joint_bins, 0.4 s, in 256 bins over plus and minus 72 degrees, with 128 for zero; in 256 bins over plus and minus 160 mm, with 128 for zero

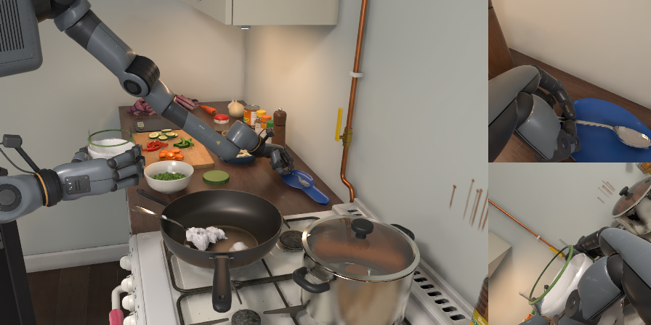R joints 26 57 -66 105 16 28 120, 474 -2 282, -31 95 1, 95 31 0, 87, tips 14 -14 121, 28 91 125, 6 89 126, -17 92 121. L joints 24 31 5 17 -39 -16 141, 563 664 -1, 61 3 -79, 9 -100 3, 0, tips 18 -34 108, 24 -51 110, 6 -44 68, -13 -41 61. Torso joints 886. Camera 1085 -602 627, -44 80 -40, 87 49 3

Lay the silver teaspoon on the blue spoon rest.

128 128 128 128 128 128 128 190 128 128 128 128 128 128 128 128 128 128 128 128 128 128 128 128 128 128 128 6 128 131 128 128 124 128 128 128 128 128 128 128 128
